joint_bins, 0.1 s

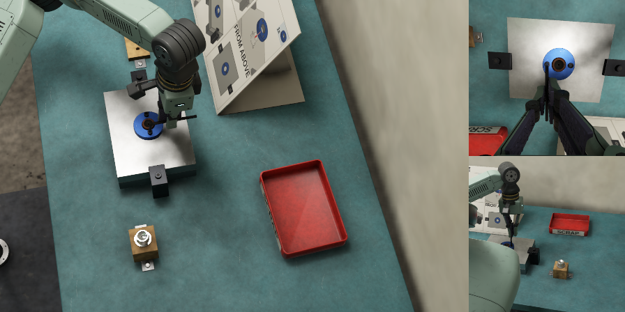R joints -56 109 68 104 61 108 120, 640 -6 112, -9 0 -100, -5 100 0, 4. Torso joints 521. Base. Camera 552 -738 1443, 13 42 -90, 98 -21 4

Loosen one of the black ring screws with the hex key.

123 130 126 133 129 123 114 0 128 128 128 128
